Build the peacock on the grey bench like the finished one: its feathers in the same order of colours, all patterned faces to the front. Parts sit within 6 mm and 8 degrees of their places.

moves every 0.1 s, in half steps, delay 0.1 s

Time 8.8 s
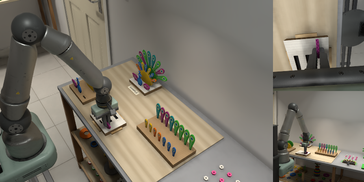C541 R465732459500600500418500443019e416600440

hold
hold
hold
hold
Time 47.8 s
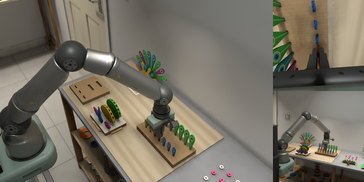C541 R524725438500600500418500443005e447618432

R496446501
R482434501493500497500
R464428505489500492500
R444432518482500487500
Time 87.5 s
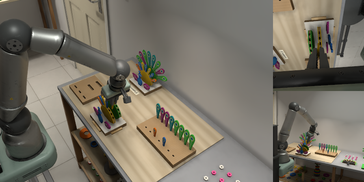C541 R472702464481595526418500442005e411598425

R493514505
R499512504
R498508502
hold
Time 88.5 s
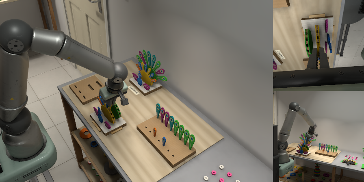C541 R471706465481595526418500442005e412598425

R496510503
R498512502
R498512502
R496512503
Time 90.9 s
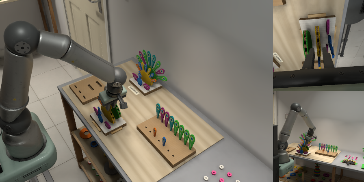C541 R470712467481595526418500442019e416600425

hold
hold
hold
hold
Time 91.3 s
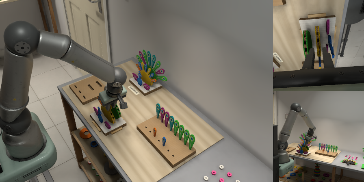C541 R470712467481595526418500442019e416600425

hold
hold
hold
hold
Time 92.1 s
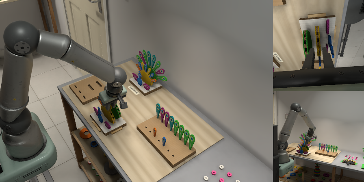C541 R470710467481595526418500442019e414599425

R521462481
R542472471495500497500
R561484461493500495500
R574496455491500493500
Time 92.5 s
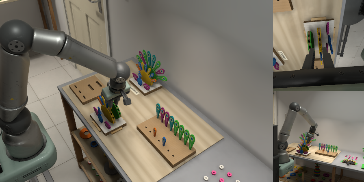C541 R477703461483595524418500442019e415599424

R582504451489500492500
R586510453487500492500
R588516451486500490500
R585520449486500490500
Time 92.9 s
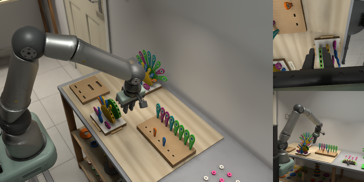C541 R495704451488598516418499442019e427604421

R584520451486502490500
R586522453486502490500
R584526453486500490500
R580530454489500492500
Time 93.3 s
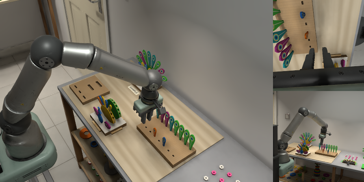C541 R514709440495600506418499443019e439612420

R571530459491500491500
R552530470
R532530483497500496500
R515526492
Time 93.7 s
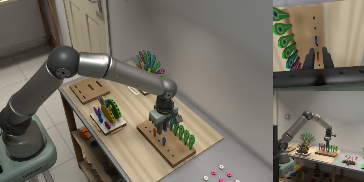C541 R528715432499600501418500443019e447619419

R504518499
hold
R500502500
hold
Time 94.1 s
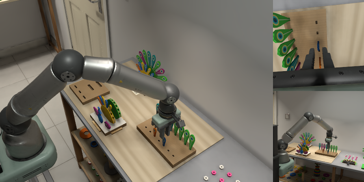C541 R529719431500600500418500443019e448620419

hold
R500518500
R500536500
R500540500
R500530500
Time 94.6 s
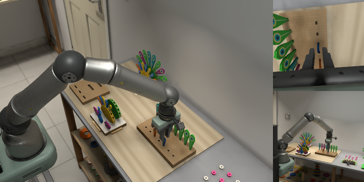C541 R529724431500600500418500443019e451622419

R500516500
hold
hold
R500500500500500500488
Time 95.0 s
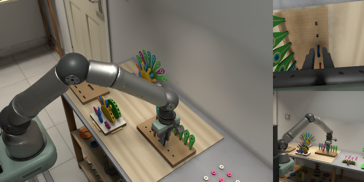C541 R529727431500600500418500443019e451623419

hold
hold
R500500500500500500497
hold
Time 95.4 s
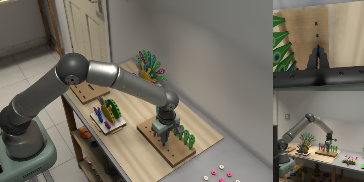C541 R529727431500600500418500443004e451623419

hold
R500486500500500500508
R500472500
R496460503
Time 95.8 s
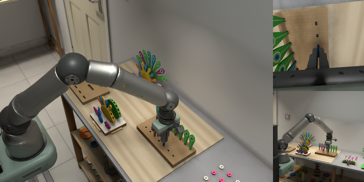C541 R529725431500600500418500443004e450622419

R487456508502500502500
R464452517511500508500
R442452529520500515500
R424460536525500519500
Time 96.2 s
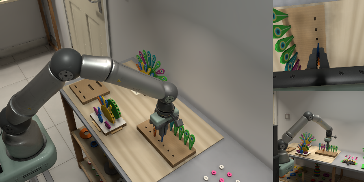C541 R524715434496600506418500443005e444617417

R415472541527500520500
R409482544530500522500
R407486544532498522500
R407488542532498522500
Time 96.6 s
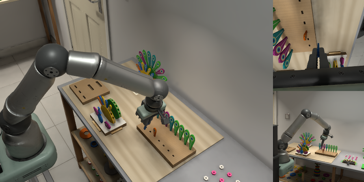C541 R505709443482595526418500443005e436611413

R407490542530500522500
R409490542528500522500
R415492541525500519500
R434500534518500511500
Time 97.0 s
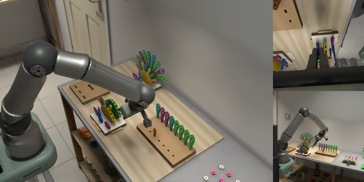C541 R485707452468584545418500442005e429607411

R453508527511500506500
R474512518
R489512510
R495510507
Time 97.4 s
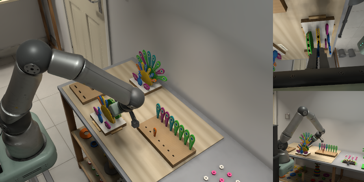C541 R476708457465579551418500443005e428607411

R497508505
hold
hold
hold
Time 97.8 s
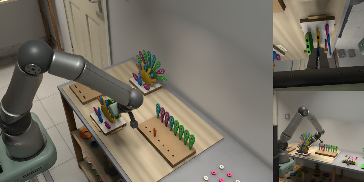C541 R476710458465579551418500443005e428607411

R500502502
R498504502
R497506505
R497508505
R497508507
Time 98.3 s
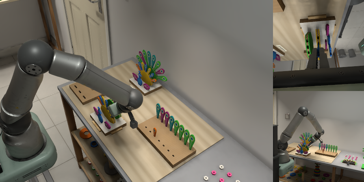C541 R475711459465579550418500443005e429607411

R495508507
R495508507
R497510505
R497510505
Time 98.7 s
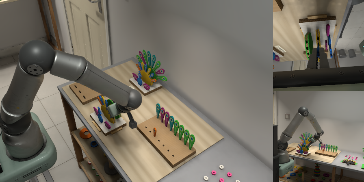C541 R475713460465579550418500443005e429608411

R495508505
R495508507
R497508507
R497510507
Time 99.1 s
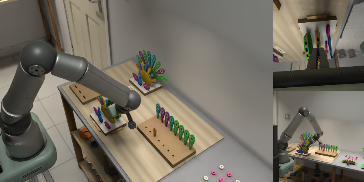C541 R474715462465579550418500443005e430608411

R497508505
hold
hold
hold
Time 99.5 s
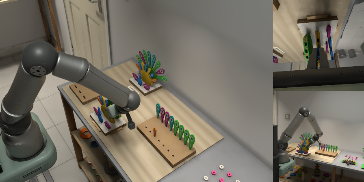C541 R473716462465579551418500443005e431608411

hold
hold
hold
R500500500500500500514
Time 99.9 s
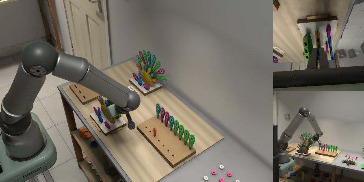C541 R473716462465579551418500443005e431608411

hold
hold
hold
hold
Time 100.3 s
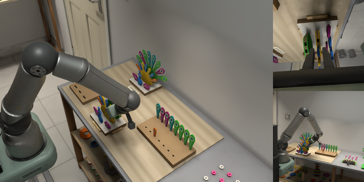C541 R473716462465579551418500443019e431608411

hold
hold
hold
hold
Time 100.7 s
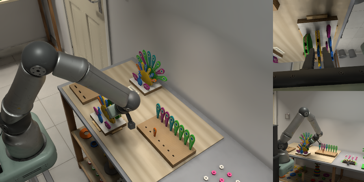C541 R473716462465579551418500443019e431608411

hold
hold
hold
hold
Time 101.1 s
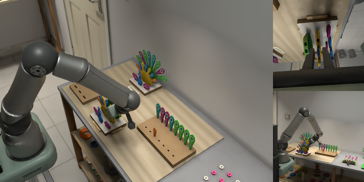C541 R473716462465579551418500443019e431608411

hold
hold
hold
hold
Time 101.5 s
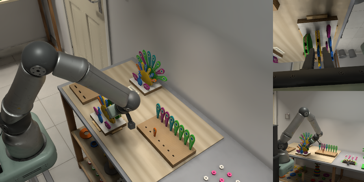C541 R473716462465579551418500443019e431608411

hold
hold
R507486491
R515470480498500500500
R530456467493500497500
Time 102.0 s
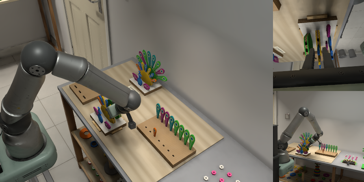C541 R475713460465579550418500443019e429607411

R545454463487500492500
R561466463480500485500
R572484465473500480500
R580498468468500478500
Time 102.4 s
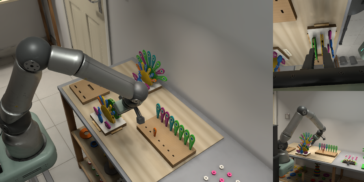C541 R487705452474589538418500443019e427606414

R583510472468500478500
R584520477468500478500
R584524479468500478500
R582530484470500478500
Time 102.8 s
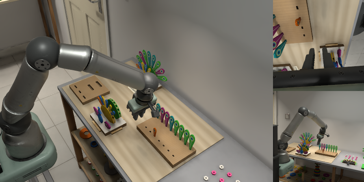C541 R506708446489598515418499443019e434609419

R577534487473500480500
R560536493480500485500
R542538498489500492500
R520530499
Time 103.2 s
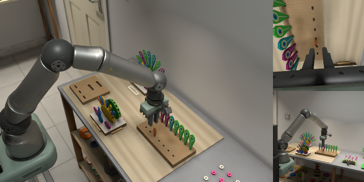C541 R519716445499600501418500443019e442615424

R506520499498500498500
hold
R500504500
hold
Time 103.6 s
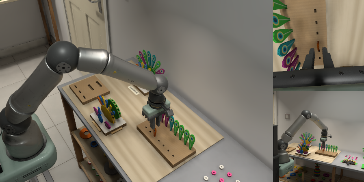C541 R520719444500600500418500443019e444616424

R500500500
R500502500
R500518500
R500534500
R500538500
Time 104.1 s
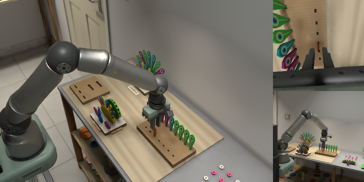C541 R520721444500600500418500443019e445617424

R498532500
R500518500
hold
hold
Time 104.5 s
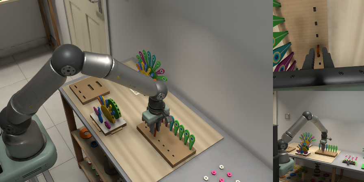C541 R520727444500600500418500443019e447619424

R500500502500500500488
hold
R500500500
R500500500500500500497
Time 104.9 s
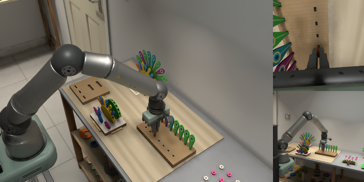C541 R520727445500600500418500443005e447619424

hold
hold
R500486500500500500508
R500472500502500500500
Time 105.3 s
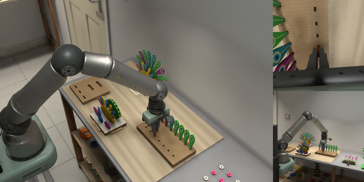C541 R520726445500600500418500443004e447618424

R496462501504500501500
R492458503507500505500
R483466507514500512500
R473478508523500517500
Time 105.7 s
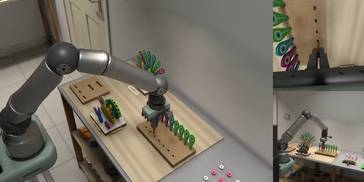C541 R518718445495600506418500443005e444616422

R465488509527500520500
R461494510529500520500
R461498508529500520500
R460498506529500520500
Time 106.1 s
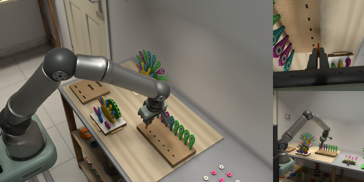C541 R510716447481595526418500443005e444617413

R458500506530500522500
R456500506530500522500
R454498505529500520500
R452496505529500520500
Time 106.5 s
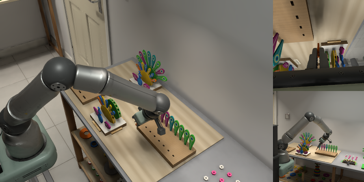C541 R500716449467582546418500443005e444620405

R450498503529500520500e501520453
R450498503529500520500
R450496503527500520500
R451498507525500519500
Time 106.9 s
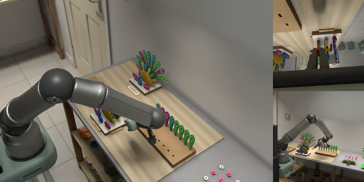C541 R489715450456565562418500443005e444623396

R453502509520500513500
R459506510513498508500
R473508512
R488510512500500502500
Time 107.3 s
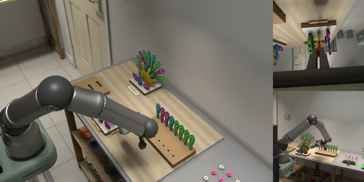C541 R481716452452555568419500442005e443625392

R493506509
R497504505
R498502502
hold
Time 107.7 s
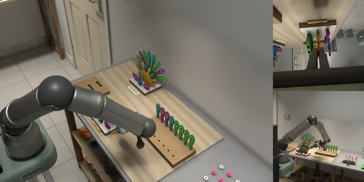C541 R480717453452555568418500442005e444625392

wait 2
R498502502
R497504505
R495504507
R495506507
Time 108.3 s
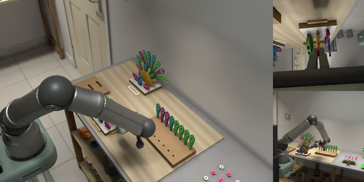C541 R479718454452555568418500442005e444625392

R495506507
R495506507
R495506509
R495506509
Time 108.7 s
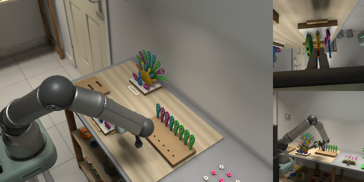C541 R478719456452555568418500442005e444625393

R493506507
R493506507
R495506507
R495506507
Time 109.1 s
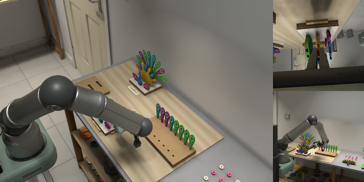C541 R477720457452555568418500442005e445625393

R495506507
R497504507
hold
hold
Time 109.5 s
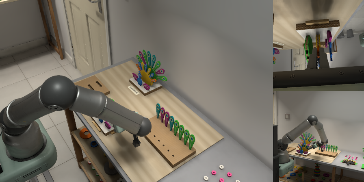C541 R476721459452555568418500442005e445626393

hold
hold
hold
hold
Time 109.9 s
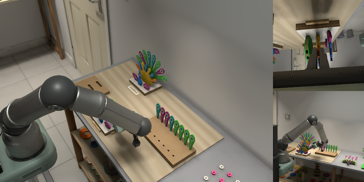C541 R476721459452555568418500442005e445626393

R500500500500500500514
hold
hold
hold
